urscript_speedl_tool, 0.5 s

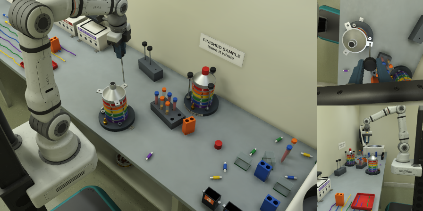R -155 848 1113, 0 100 1, 44 -1 90, 25. Base. Camera 1203, 0 72 69, 100 0 0

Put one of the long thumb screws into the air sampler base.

speedl(in_tool([-0.002, 0.002, 0.047, 0.00, 0.00, 0.00]), a=5)
rq_move(255)
set_base([0.000, 0.000, 0.000])
